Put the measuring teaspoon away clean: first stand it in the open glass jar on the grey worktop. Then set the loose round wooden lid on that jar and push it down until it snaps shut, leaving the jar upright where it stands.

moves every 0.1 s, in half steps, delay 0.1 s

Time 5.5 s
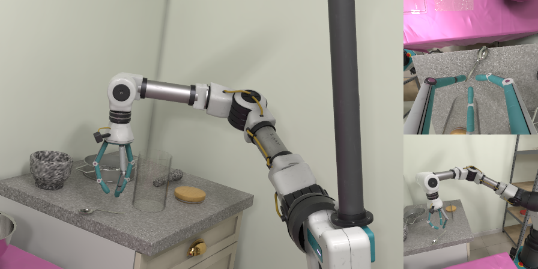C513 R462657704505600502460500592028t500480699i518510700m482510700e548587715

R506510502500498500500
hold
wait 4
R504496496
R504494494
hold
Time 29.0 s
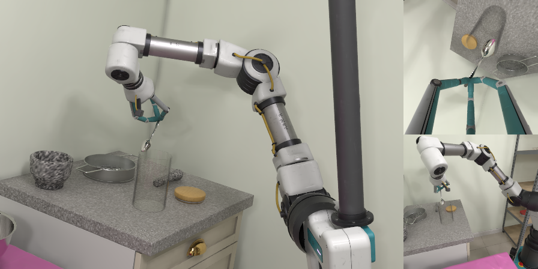C513 R487603733535557574410499543000t500492698i505502699m497502699e553555691

hold
hold
hold
hold
R503520492i485492493m515491493
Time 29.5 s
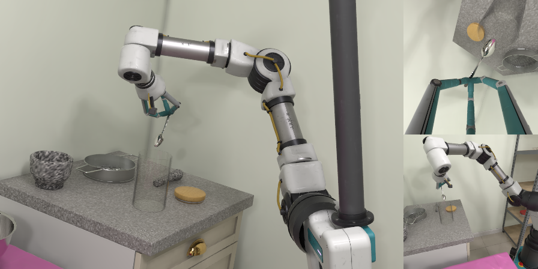C513 R491601738535554577409500541000t500492698i505502699m497502699e556555693

R499544486t500509496m514491493
R499572482498500500500t500509497i487493494m513492494
R499588482t500508497
R503596484494500502500m512493494
R505596488490500505500i488494495
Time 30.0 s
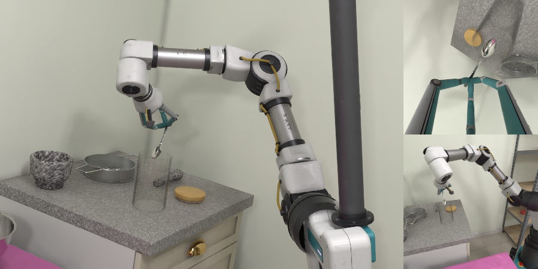C513 R491614735535555576409500541000t500492698i505502699m497502699e553558695

R507584490479500509500m512493495
R507570492471500514500t500507498
R505548492467500516500
R503530492463500517500i489494495e529524536
R500520494463500517500e532520532
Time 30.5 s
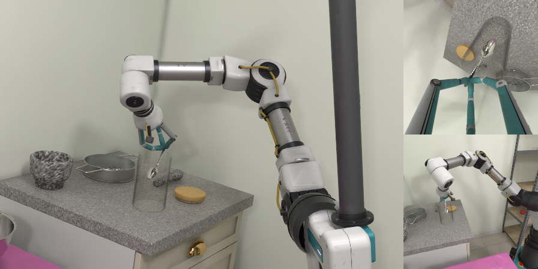C513 R491628734531567567409500541000t500492698i505502699m497502699e555563702

R500516494463500517500e534516527
R502516494463500517500e534516527
R500516496463500517500e534524533
R500514496461500517500
R500512496463500517500
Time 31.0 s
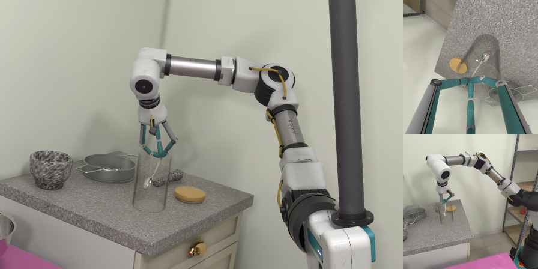C513 R490633732522585548409500541000t500492699i505501699m496502699e563566707

R500510496465500517500
R498508496469500516500
R498504496477500510500
hold
Rm512493494
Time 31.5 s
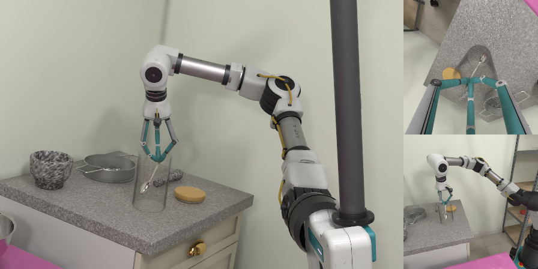C513 R489636730513595529409500541000t500492699i505501699m496502699e569573714

hold
hold
hold
Rt500506498i490496496m510494495
Rt500501499i497500498m503498497
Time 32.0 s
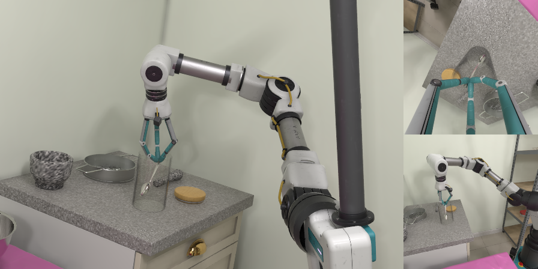C513 R489636730513595528409500541000t500492699i505501699m496502699e569574715

Rt500496501i504504501m495503500
Rt500494501i507506501m492505500
hold
hold
hold
